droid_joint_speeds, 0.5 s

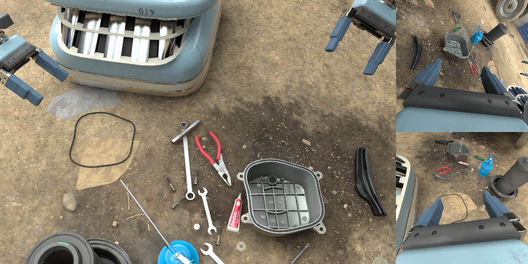R joints 13 49 -6 130 93 43 -28, 422 -82 224, 23 81 -54, 95 -6 32, 94. L joints 81 30 -5 109 61 66 50, 267 559 271, 77 -33 -55, -10 -91 41, 94. Torso joints 49. Camera 880 337 844, -54 -10 -84, -18 98 0

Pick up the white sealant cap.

[-0.01, -0.03, -0.01, 0.01, -0.01, 0.00, 0.02, 0.00, 0.00, -0.02, 0.01, 0.00, -0.01, 0.00, 0.02, 0.00, -0.042]
